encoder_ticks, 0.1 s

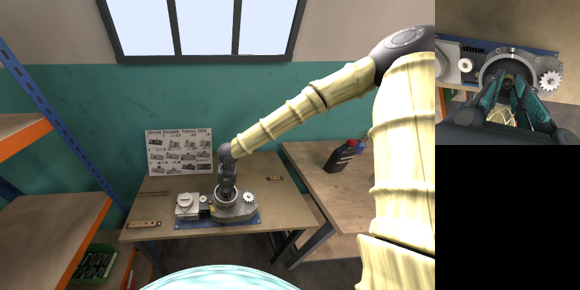R joints 128 26 40 128 -77 -47 -89, 549 -78 978, 0 0 -100, -15 -99 0, 24. Torso joints 713. Camera 137 -7 1575, 79 -6 -61, -7 -100 0
3499,2345,2506,3509,1168,1513,1036,24,713

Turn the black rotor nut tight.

3481,2362,2528,3508,1155,1488,772,24,713
